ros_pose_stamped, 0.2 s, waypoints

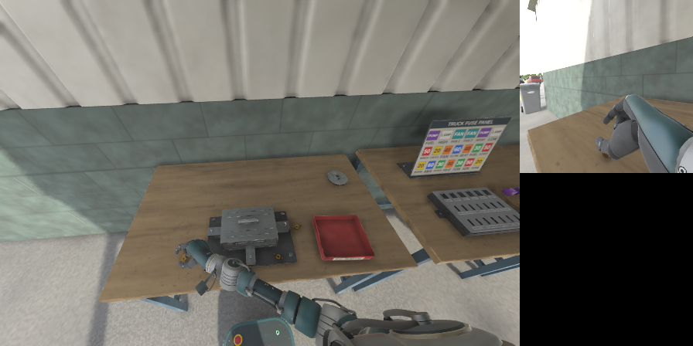R 378 252 889, 8 81 -57, 82 27 50, 15, tips 15 25 124, 15 68 125, 7 43 74, -10 40 66, -22 39 60. Base. Head -8 47. Camera 130 -12 1568, 68 -10 -73, -14 -99 0
pose: {position: {x: 0.3779, y: 0.2518, z: 0.8889}, orientation: {x: -0.430, y: -0.776, z: -0.423, w: 0.184}}
gripper: {position: 0.0152}
thumb: {thumb_x: 0.0148, thumb_y: 0.0254, thumb_z: 0.1243}
index: {index_x: 0.0154, index_y: 0.0678, index_z: 0.1251}
middle: {middle_x: 0.0067, middle_y: 0.0434, middle_z: 0.0738}
ring: {ring_x: -0.0101, ring_y: 0.0400, ring_z: 0.0662}
little: {little_x: -0.0216, little_y: 0.0388, little_z: 0.0598}
base: {forward: 0.0000, left: 0.0000, turn_left: 0.000}
head: {pan: -0.141, tilt: 0.819}

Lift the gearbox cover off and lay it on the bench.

pose: {position: {x: 0.3815, y: 0.2426, z: 0.9153}, orientation: {x: -0.460, y: -0.782, z: -0.387, w: 0.165}}
gripper: {position: 0.0182}
thumb: {thumb_x: 0.0148, thumb_y: 0.0230, thumb_z: 0.1238}
index: {index_x: 0.0153, index_y: 0.0701, index_z: 0.1251}
middle: {middle_x: 0.0066, middle_y: 0.0434, middle_z: 0.0739}
ring: {ring_x: -0.0102, ring_y: 0.0404, ring_z: 0.0660}
little: {little_x: -0.0213, little_y: 0.0387, little_z: 0.0599}
